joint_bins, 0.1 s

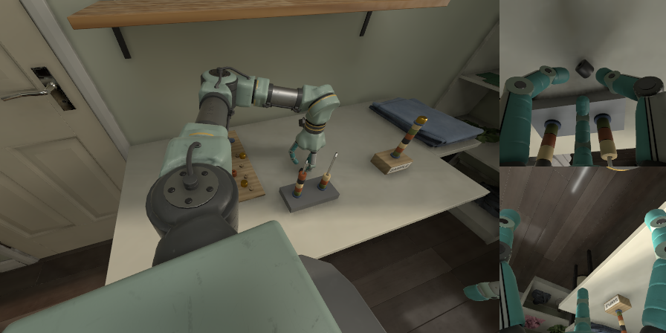R joints 117 18 -103 101 -96 98 138, 450 -34 227, 0 0 -100, 0 100 0, 142, tips 0 -82 147, 71 41 147, -71 41 147. L joints 87 74 -94 103 -123 100 13, 428 457 58, 0 0 -100, 96 27 0, 36, tips 0 26 147, 23 -13 147, -23 -13 146. Torso joints 254. Base. Head 67 46. Camera 56 77 550, 26 64 -72, 92 -38 0

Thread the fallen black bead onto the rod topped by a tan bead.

128 128 128 128 128 128 128 255 128 128 128 128 128 128 128 128 128 128 128 127 127 129 126 115 65 128 128 128 128 128 128 128 128 128 128 128 128 128 128 128
